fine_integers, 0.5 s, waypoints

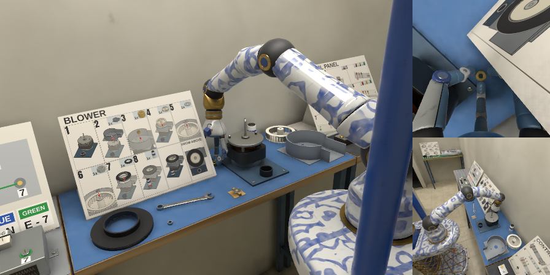R 575 202 839, -22 14 -96, 88 46 -14, 27, tips 0 -21 147, 19 11 147, -19 11 146. Base. Camera -359 518 1351, 88 -28 -39, -33 -94 -7
57488,20204,83915,-15099,-24466,-8,2666,0,-2127,14657,1852,1060,14657,-1859,1056,14620,0,0,0

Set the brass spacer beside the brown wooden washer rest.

57480,20216,83888,-15097,-24462,-6,196,0,-1503,14659,1225,676,14544,-1036,630,14523,7,8,0
